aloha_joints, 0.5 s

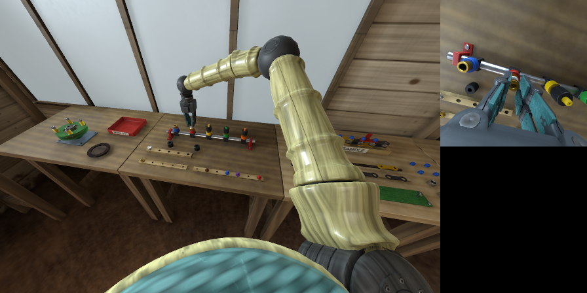R joints 115 21 42 72 127 65 66, 921 -166 129, 0 0 -100, -54 -84 0, 19. Torso joints 663. Head -22 43. Camera 127 -32 667, 67 -28 -69, -38 -93 0
[2.003, 0.360, 0.739, 1.256, 2.223, 1.133, 1.144, 0.17, 0.663, -0.389, 0.755]

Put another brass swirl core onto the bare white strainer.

[1.994, 0.359, 0.737, 1.256, 2.219, 1.124, 1.146, 0.12, 0.663, -0.389, 0.755]
